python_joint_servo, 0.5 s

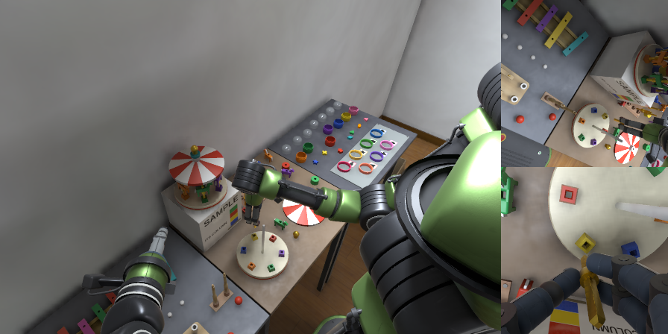R joints -31 18 87 -35 -109 -93, 517 -7 117, -7 9 -99, -39 91 11, 3, tips 0 -11 145, 12 10 146, -12 9 146. L joints 51 12 135 86 -107 130, 437 369 397, 52 -27 -81, 44 -73 52, 126, tips 0 75 145, 12 -74 147, -12 -74 147. Torso joints 643. Base. Camera 123 457 934, 48 -53 -70, -75 -67 0
right.servo_j([-0.547, 0.323, 1.521, -0.617, -1.895, -1.623])
right.gripper.move(0.003)
right.move_thumb(0.000, -0.011, 0.145)
right.move_index(0.012, 0.010, 0.146)
right.move_middle(-0.012, 0.009, 0.146)
left.servo_j([0.893, 0.207, 2.359, 1.499, -1.871, 2.265])
left.gripper.move(0.126)
left.move_thumb(0.000, 0.075, 0.145)
left.move_index(0.012, -0.074, 0.147)
left.move_middle(-0.012, -0.074, 0.147)
torso.move(0.643)
base.move(0.000, 0.000, 0.000)

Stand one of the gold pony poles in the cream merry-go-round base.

right.servo_j([-0.556, 0.307, 1.470, -0.594, -1.865, -1.524])
right.gripper.move(0.000)
right.move_thumb(0.000, -0.004, 0.142)
right.move_index(0.012, 0.003, 0.143)
right.move_middle(-0.012, 0.004, 0.144)
